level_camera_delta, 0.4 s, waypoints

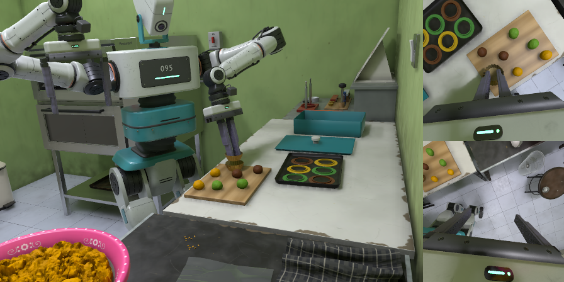R -352 145 931, 0 100 0, -83 0 -56, 128. L 49 367 1121, 19 96 -23, -78 0 -63, 19. Base. Camera 438, -2 28 96, 100 7 0

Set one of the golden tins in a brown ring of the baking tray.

R500500500 L500527501500500500501 B500500500
